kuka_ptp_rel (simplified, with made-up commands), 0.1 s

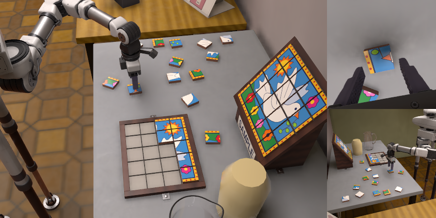R joints -55 103 83 123 76 89 -56, 636 -55 56, 1 -1 -100, -22 -98 0, 59. Torso joints 617. Base. Camera 302 -1007 960, 30 61 -73, 90 -44 -1

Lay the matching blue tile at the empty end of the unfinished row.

PTP_REL {A1 -0.12, A2 -0.05, A3 0.04, A4 -0.04, A5 0.05, A6 -0.01, A7 0.17}
